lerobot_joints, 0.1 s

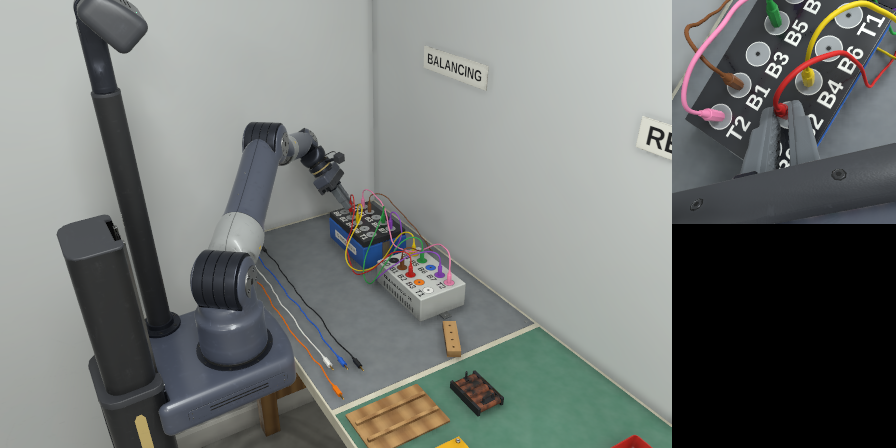R joints -48 68 38 -35 80 103, 572 387 136, 39 -42 -82, -73 -69 1, 11. Torso joints 550. Base. Camera -210 -995 966, 41 77 -49, 87 -49 -4
{"j1.pos": -48.5, "j2.pos": 68.3, "j3.pos": 38.3, "j4.pos": -35.4, "j5.pos": 79.7, "j6.pos": 103.4, "grip.pos": 10, "t1.pos": 549.7, "forward.pos": 0.0, "left.pos": 0.0, "turn_left.pos": 0.0}

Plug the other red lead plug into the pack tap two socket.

{"j1.pos": -48.5, "j2.pos": 68.7, "j3.pos": 38.6, "j4.pos": -35.6, "j5.pos": 79.1, "j6.pos": 103.8, "grip.pos": 0, "t1.pos": 549.8, "forward.pos": 0.1, "left.pos": 0.0, "turn_left.pos": 0.0}
